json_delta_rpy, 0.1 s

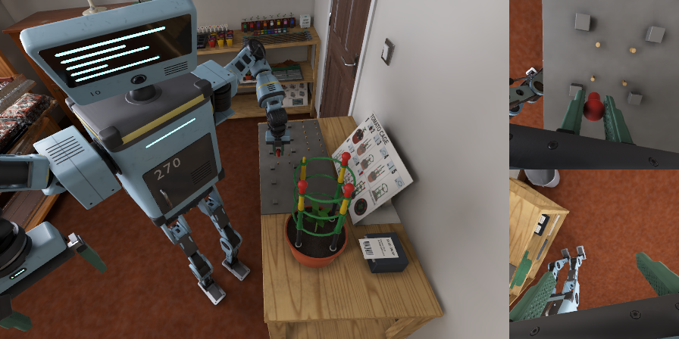R 375 -375 556, 3 0 -100, 0 -100 0, 110. L 97 467 96, 0 0 -100, 76 65 0, 25. Base. Camera 730 -242 973, -53 45 -72, 71 70 -9

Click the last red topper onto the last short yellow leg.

{"left": {"position": {"x": 11.0, "y": -4.4, "z": 21.1}, "grip": 0.20}}
